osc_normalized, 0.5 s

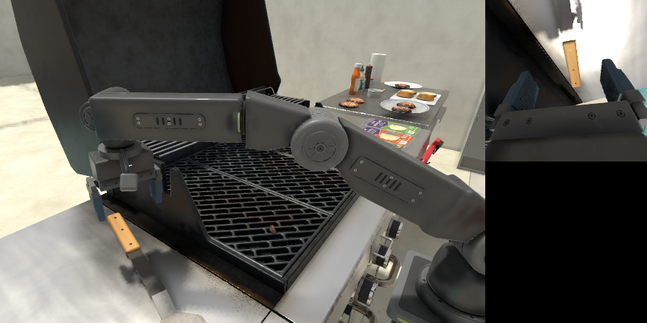R 541 276 125, 1 0 -100, 29 96 0, 94. Camera 88 538 441, 53 -73 -43, -80 -60 2

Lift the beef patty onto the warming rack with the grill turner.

[-0.007, 0.003, 0.017, 0.000, 0.000, 0.000, -1.00]
